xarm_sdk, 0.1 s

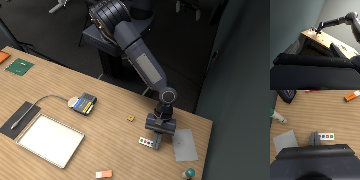R 596 -545 26, 20 -58 -79, -94 -33 0, 1. L 394 98 198, 43 -90 -7, -84 -42 33, 110. Camera 650 -744 695, -34 45 -82, 82 58 -2
right.set_servo_cartesian([596.3, -545.5, 25.8, -179.7, -37.7, -70.9])
right.set_gripper_position(6)
left.set_servo_cartesian([393.8, 98.4, 198.0, 102.2, -70.5, 13.8])
left.set_gripper_position(850)

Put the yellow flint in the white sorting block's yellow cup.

right.set_servo_cartesian([596.3, -545.3, 25.6, -179.7, -37.7, -70.9])
right.set_gripper_position(99)
left.set_servo_cartesian([393.6, 98.5, 198.0, 102.1, -70.6, 13.9])
